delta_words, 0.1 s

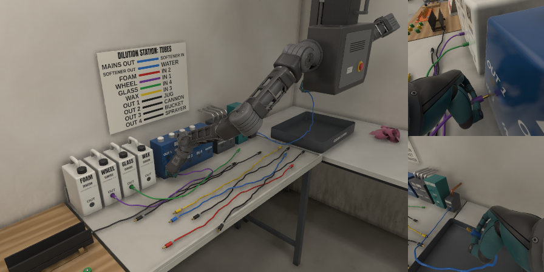R 639 514 1856, -15 89 -44, -74 20 64, 1, tips 21 36 106, 19 59 108, 6 46 63, -10 44 56. L -176 757 1307, -4 88 48, 66 -34 67, 2, tips 19 -34 106, 19 -55 108, 7 -45 62, -10 -43 55. Base. Camera 789, -1 39 92, 100 3 0

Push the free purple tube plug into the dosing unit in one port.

R right 0 close 1t500509495i501491495m500500500r500500499 L left 4 away 5 close 2t500492496i502512493m500499499r500500499 B500500500
